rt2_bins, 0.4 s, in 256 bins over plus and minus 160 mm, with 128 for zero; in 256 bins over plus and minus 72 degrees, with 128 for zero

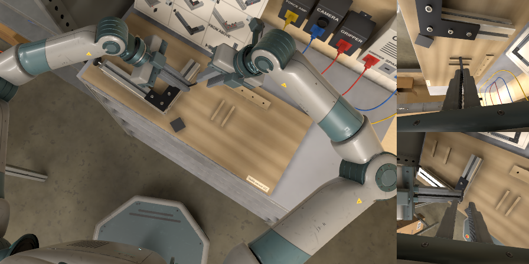R 582 -159 1057, 6 50 -87, -10 -86 -50, 23. L 586 -101 980, -8 -67 -74, 99 -12 0, 4. Base. Camera 240 -182 1867, 24 2 -97, 15 -99 1

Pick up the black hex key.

0 128 128 128 128 128 128 210 127 128 129 128 128 129 255 128 128 128
